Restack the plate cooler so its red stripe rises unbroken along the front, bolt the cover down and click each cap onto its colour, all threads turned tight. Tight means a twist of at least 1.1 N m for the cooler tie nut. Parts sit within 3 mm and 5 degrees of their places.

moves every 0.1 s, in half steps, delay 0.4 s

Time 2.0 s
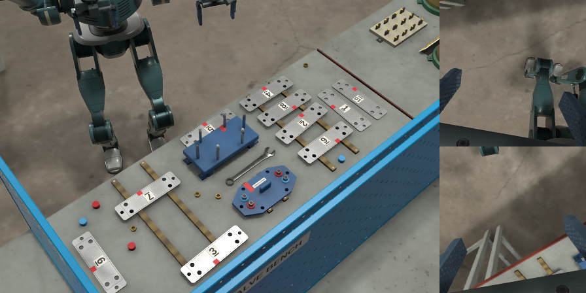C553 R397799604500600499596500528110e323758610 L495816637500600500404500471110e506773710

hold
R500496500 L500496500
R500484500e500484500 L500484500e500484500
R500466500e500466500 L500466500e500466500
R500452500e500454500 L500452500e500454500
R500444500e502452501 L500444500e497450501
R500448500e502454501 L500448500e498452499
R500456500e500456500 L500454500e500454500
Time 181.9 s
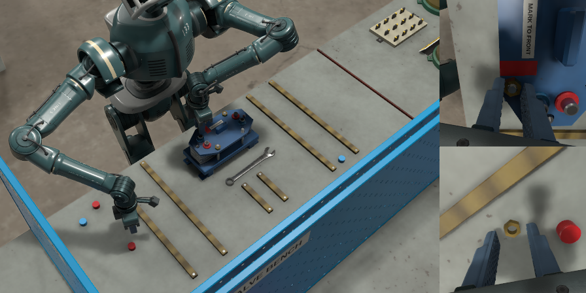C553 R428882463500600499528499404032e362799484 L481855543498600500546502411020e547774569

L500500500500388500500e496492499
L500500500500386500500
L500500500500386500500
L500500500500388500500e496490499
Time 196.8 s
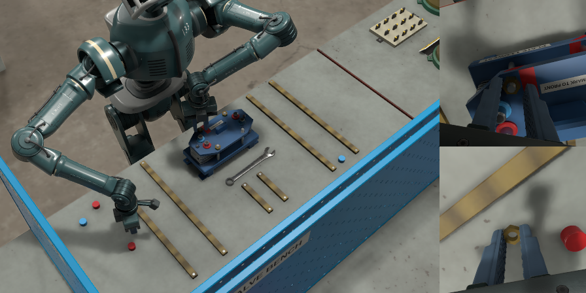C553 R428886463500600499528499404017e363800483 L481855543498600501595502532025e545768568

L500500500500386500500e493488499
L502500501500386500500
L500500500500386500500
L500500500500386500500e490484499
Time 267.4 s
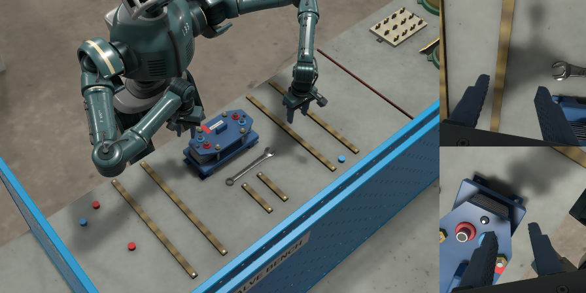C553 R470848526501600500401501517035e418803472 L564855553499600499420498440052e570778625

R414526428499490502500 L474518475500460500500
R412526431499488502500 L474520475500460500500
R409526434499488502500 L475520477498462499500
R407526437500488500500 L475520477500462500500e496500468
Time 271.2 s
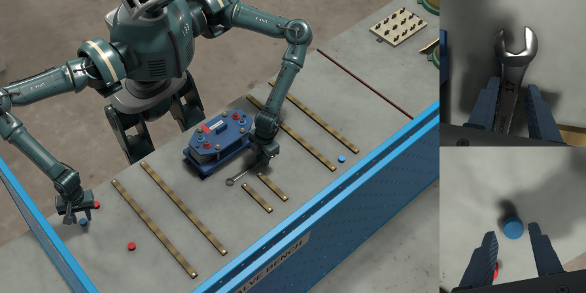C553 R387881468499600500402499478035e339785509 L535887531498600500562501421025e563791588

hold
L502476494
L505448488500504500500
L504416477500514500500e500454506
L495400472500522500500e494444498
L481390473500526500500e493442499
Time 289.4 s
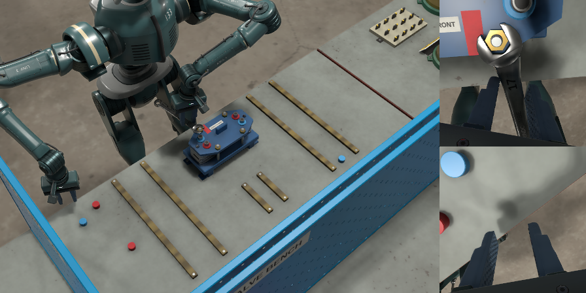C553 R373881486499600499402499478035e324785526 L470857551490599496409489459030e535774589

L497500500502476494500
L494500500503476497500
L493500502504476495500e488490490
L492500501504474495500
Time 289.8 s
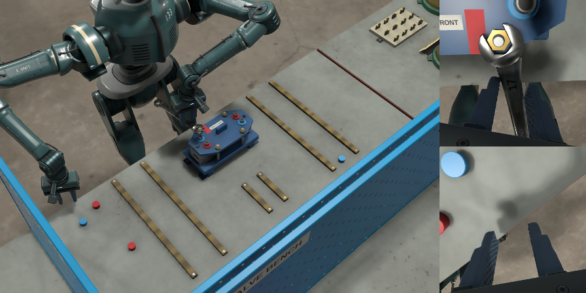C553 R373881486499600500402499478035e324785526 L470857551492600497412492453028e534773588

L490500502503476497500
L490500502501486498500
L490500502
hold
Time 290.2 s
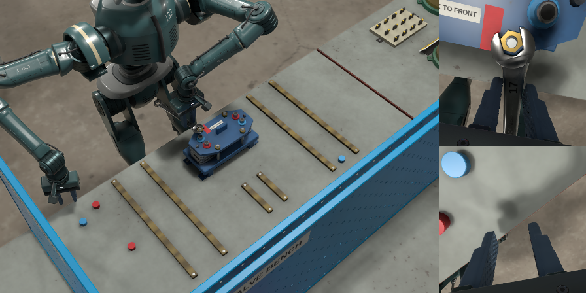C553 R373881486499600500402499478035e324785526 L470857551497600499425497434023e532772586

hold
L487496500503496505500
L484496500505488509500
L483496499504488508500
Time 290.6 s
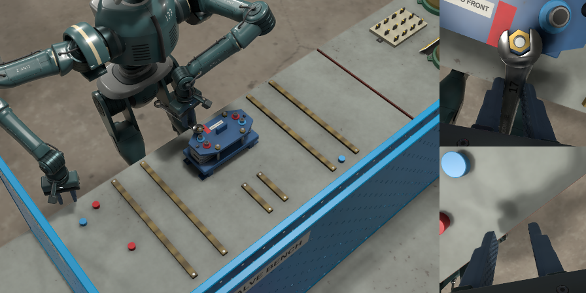C553 R373881486499600500402499478035e324785526 L470857551500600499433499426020e530771584

L484496500502492504500
L485490503
L487480503
L500468500499504502500
L511460499500508500500
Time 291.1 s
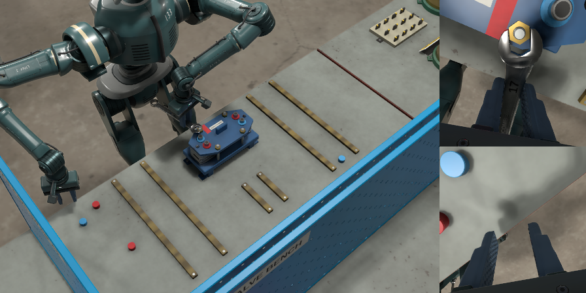C553 R372881486499600499402499478035e324785526 L468857551496600502437499422020e530772584

L519464495500518500500
L522474492500530500500
L526480491500538500500
L529484490500538500500e516494519
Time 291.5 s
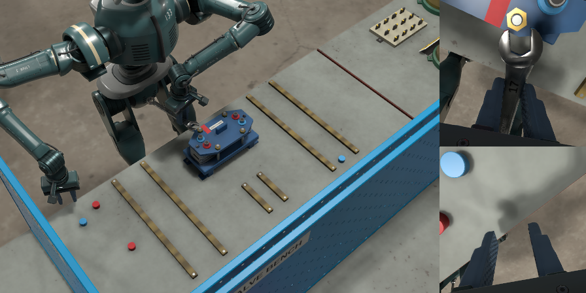C553 R372881486499600500402499478035e324785526 L466853552495600502437498422020e529770584

L529486490499538502500
L530488489499534502500
L530492489500532500500
L532494487500532500500
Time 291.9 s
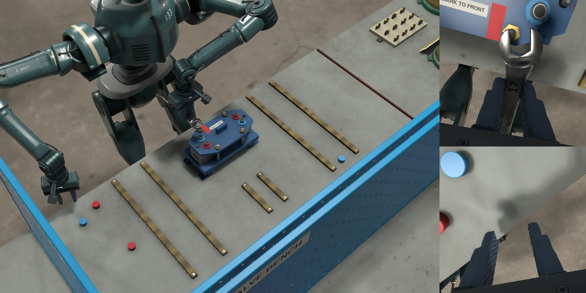C553 R373881486499600500402499478035e324785526 L470847550496600502423498436020e533769588

L532494487500534500500
L532494487500536500500
L530496486499538502500
L530496486499538502500
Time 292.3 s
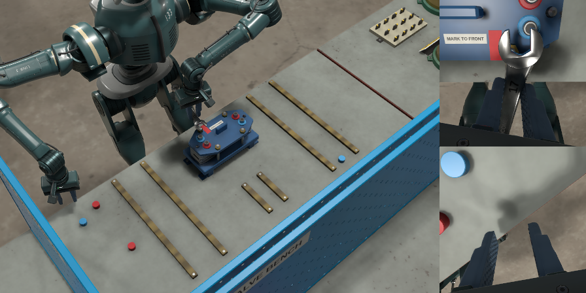C553 R373881486499600500402499478035e324785526 L477845548495600502410497457020e536769592

L532498487498538499500
L532498487498538499500
L532498487500538500500
L532500487500538500500e508504509
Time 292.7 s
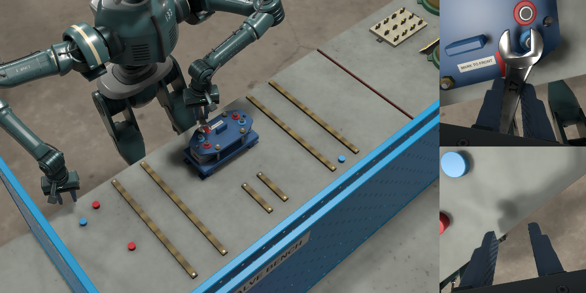C553 R373881486499600500402499478035e324785526 L483844545495600502402496482020e539771594

L532500487500538500500e506504508
L530500486497540500500e506506508
L530502486497540500500
L533504486500540500500
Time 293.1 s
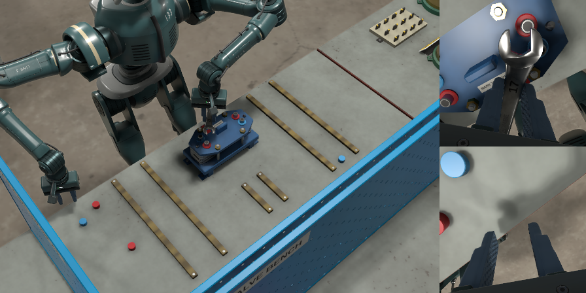C553 R373881486499600500402499478035e324785526 L490843542496600502401496509020e541773596

L533504486500538500500
L532504487500538500500
L529506488498540499500
L529508488498540499500
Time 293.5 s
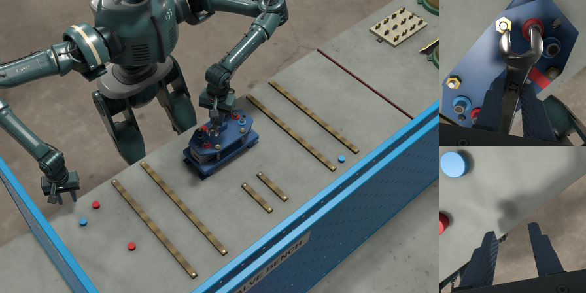C553 R373881486499600500402499478035e324785526 L496844540496600501407496537020e543775598

L529510488500538500500
L532512487500538500500
L529514488500540500500e503510503
L526518491498540499500e503510503
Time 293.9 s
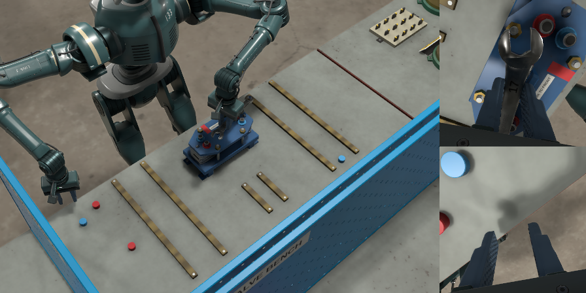C553 R373881486499600500402499478035e324785526 L503845537496600501421496561020e544777599

L523522491498540499500e500508497
L521524491500538500500
L515526492500538500500
L511528493500538500500
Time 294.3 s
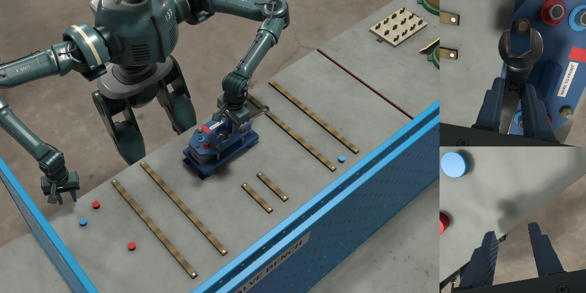C553 R373881486499600500402499478035e324785526 L509847534496600501441497581020e545780600

L505526497498532499500
L503518500498524499500
L500510500
L500502500500504500500
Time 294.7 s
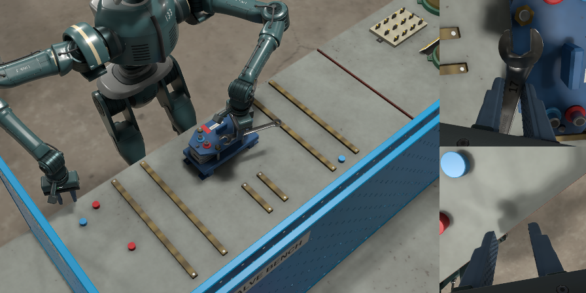C553 R373881486499600499402499478035e324785526 L513852532496600501465498594020e545783599

hold
hold
hold
hold
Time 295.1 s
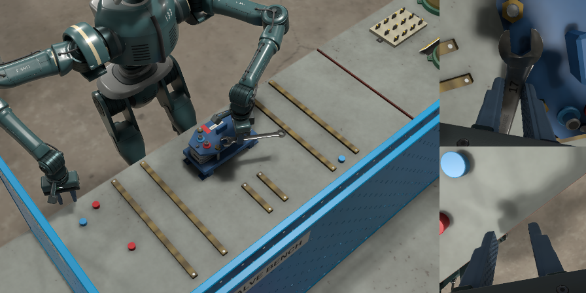C553 R373881486499600500402499478035e324785526 L514857532497600500482499598020e545786599

L498500499
hold
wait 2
L502502488498508499500
L502504478500514497500
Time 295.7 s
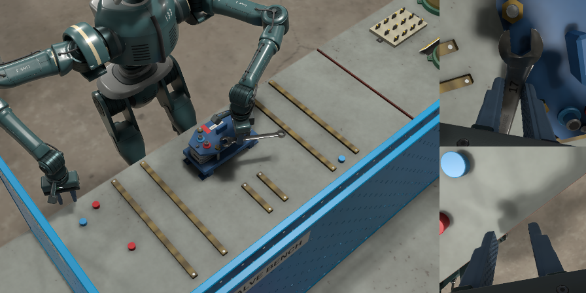C553 R373881486499600500402499478035e324785526 L514857532497600501483499598020e545786599

L498502480500512497500
L495502491
L490500497
L490500497
L493500496
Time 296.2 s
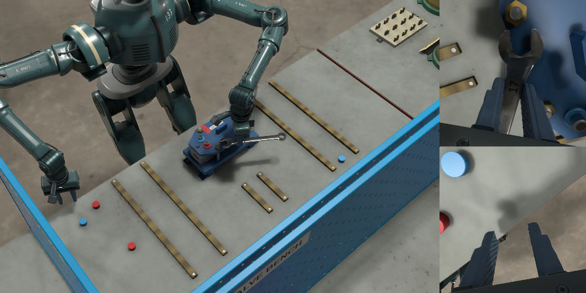C553 R373881486499600499402499478035e324785526 L514857530498600500488499599020e544786597

hold
hold
hold
L493500496500498497500
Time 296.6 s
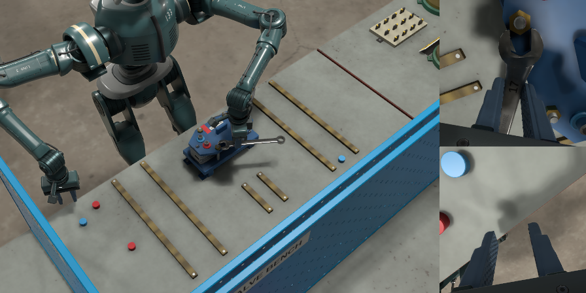C553 R373881486499600499402499478035e324785526 L512857528498600500490500599020e542786595

L485500496
L484498494
L490498494500502500500
L496498492500512500500
L500500487500522500500
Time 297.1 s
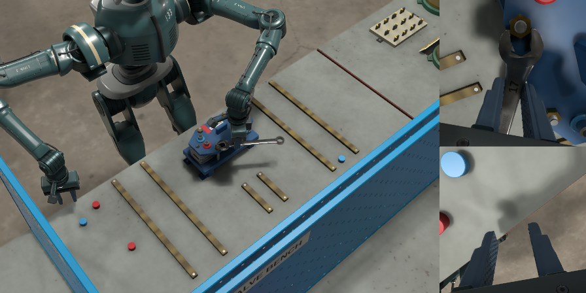C553 R373881486499600499402499478035e324785526 L512858528498600500490500599020e542787595

L502500486500526500500
L500500484498526499500e492494491
L500500487498518499500
hold
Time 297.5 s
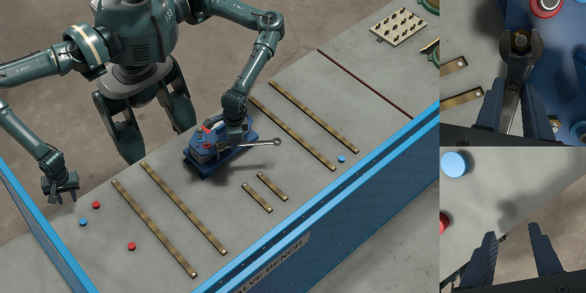C553 R373881486499600499402499478035e324785526 L509857526499600500493500600020e541787593

L500500487496512499500
hold
L501500490496508499500
L500500497496496499500
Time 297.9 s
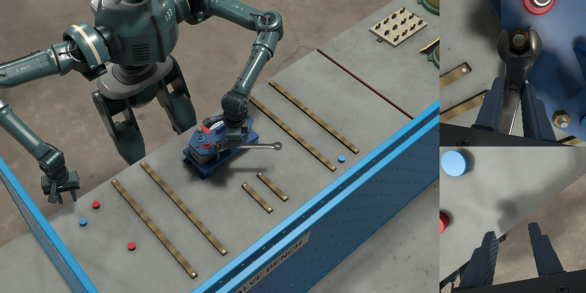C553 R373881486499600499402499478035e324785526 L509857526499600501504499600021e539786591

L500500503496482499500
L503498505497482500500
L509496508
L516488506500496500500
L519482505
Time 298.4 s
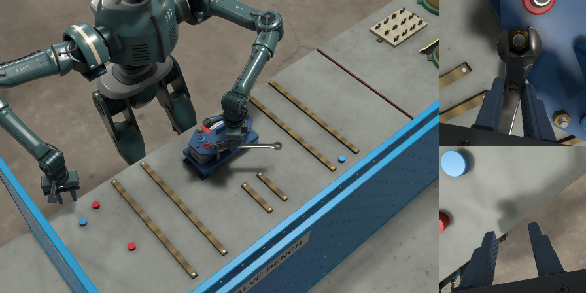C553 R373881486499600499402499478035e324785526 L509857526499600501503499600020e540786592

L522470508500500500500
L527466512500504500500
L541466519500516500500
L555472528500528500500
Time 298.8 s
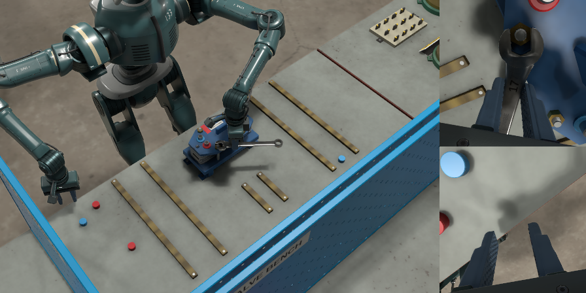C553 R373881486499600500402499478035e324785526 L511856527499600500495500600020e541786594

L567482533502534501500
L568496534502534501500e524498546
L564514530500534500500e521506541
L555530525498534499500e517514535
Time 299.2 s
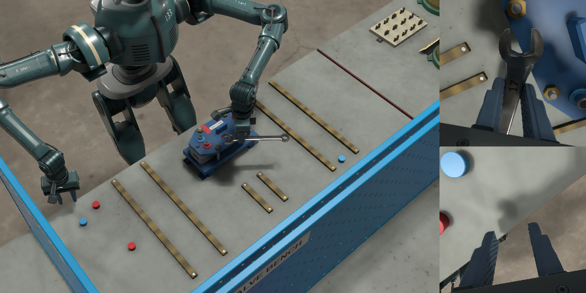C553 R373881486499600500402499478035e324785526 L517850529499600500499500600020e544783598

L532542514501528498500e509520518
L512538502501520498500e502516504
L500524497500512500500e498510493
hold
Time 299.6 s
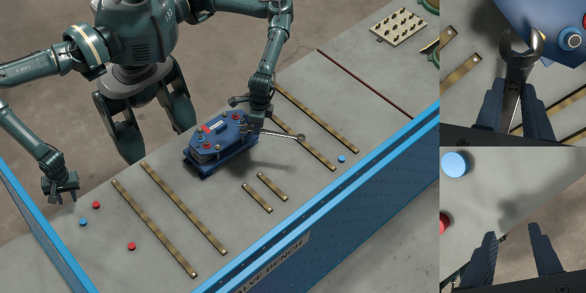C553 R373881486499600499402499478035e324785526 L531849536498600499523501597020e549783608

L500500500
hold
hold
L500504500
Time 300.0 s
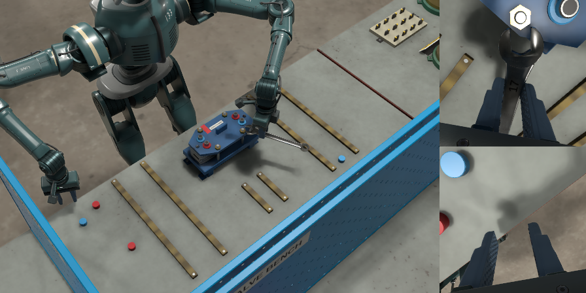C553 R373881486499600500402499478035e324785526 L535856537499600499538501592020e550786610

L499508502500498497500
L493508502
L487502503
L490500499
hold
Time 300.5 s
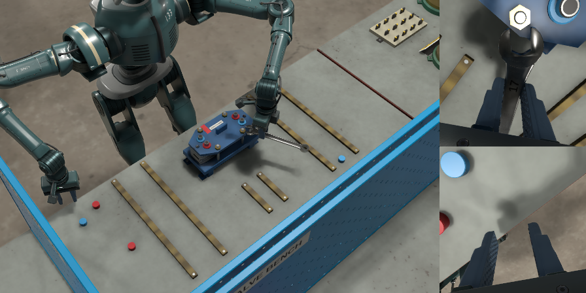C553 R373881486499600500402499478035e324785526 L535857537499600499539501592020e550787610

L500500500
hold
hold
L492498501
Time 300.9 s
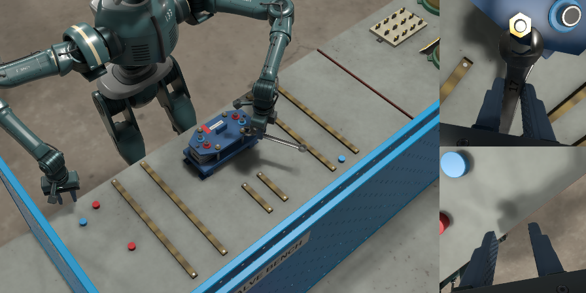C553 R373881486499600500402499478035e324785526 L533858537500600499538501593020e550787609

L485498503
L483498501500502500500
L490498499499504502500
L492500494500514500500
L493500489500522500500
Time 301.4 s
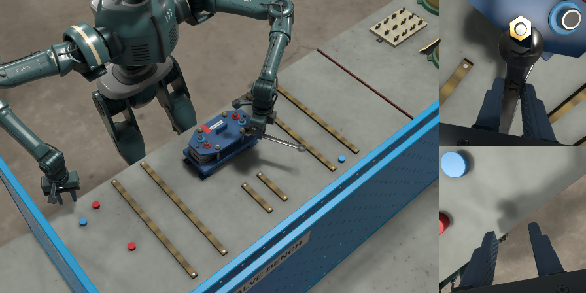C553 R373881486499600500402499478035e324785526 L532858538500600499538501593020e550787609

L493500486500526500500
L495498488500524500500
L495498491500518500500
hold
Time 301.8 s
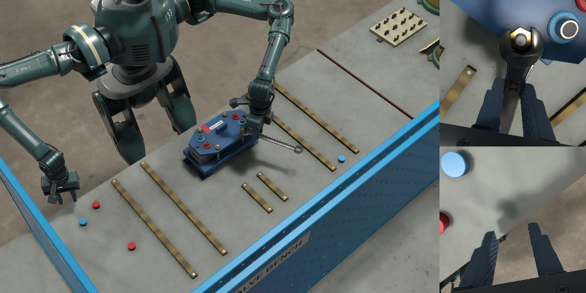C553 R373881486499600499402499478035e324785526 L530858537499600499544501590020e550787609

hold
hold
L495498491500518500500
L490498487500530500500
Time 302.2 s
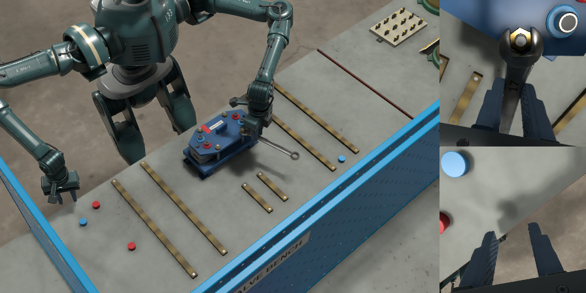C553 R373881486499600499402499478035e324785526 L529858536499600499555501584020e549787607

L492498488500526500500
hold
hold
hold
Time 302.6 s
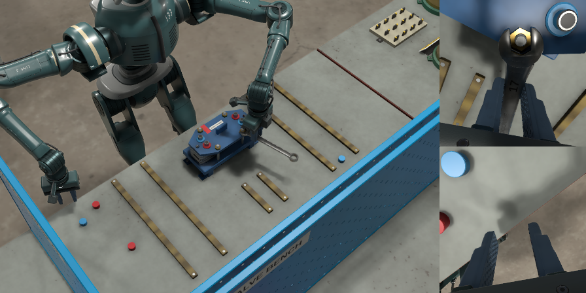C553 R373881486499600499402499478035e324785526 L529858535499600499560501580020e549788606

L492498491499518502500
L488498487499532502500e495496491
L489498488500526500500
hold
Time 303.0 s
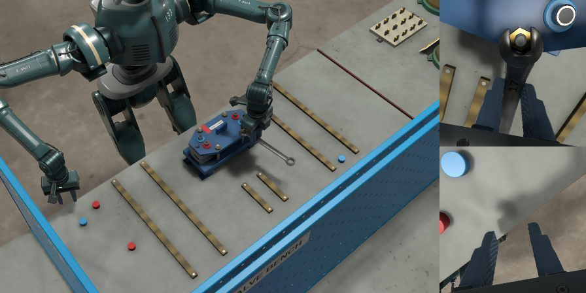C553 R373881486499600499402499478035e324785526 L528858534499600499566501575020e548788605

hold
L495498496497504500500
hold
hold
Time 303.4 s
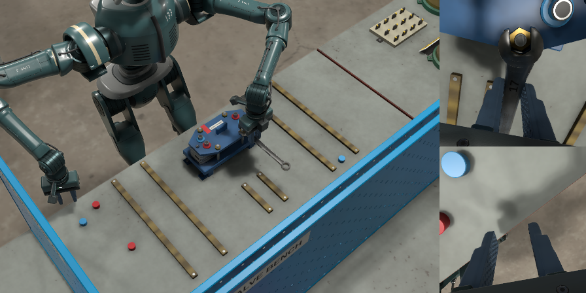C553 R373881486499600499402499478035e324785526 L527858533499600499575501566020e548787604

L491498492499518502500
L486498488499532502500
L488498490499528502500
hold
hold
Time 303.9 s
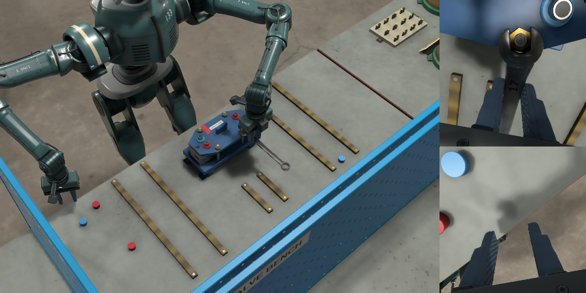C553 R373881486499600499402499478035e324785526 L527858533499600499575501566020e548787604

hold
L490498494500520500500
L485498490500532500500
L486498491499528502500
